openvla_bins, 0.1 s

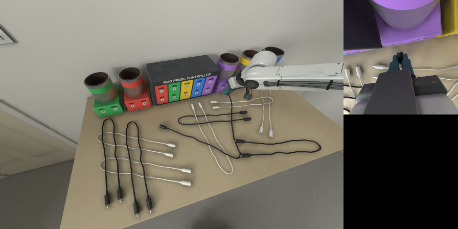R 311 -129 642, -9 24 97, 97 -21 15, 15. Base. Head -14 54. Camera 497, 0 -58 -81

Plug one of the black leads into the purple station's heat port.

128 126 130 128 128 128 1 128 128 128 128 128
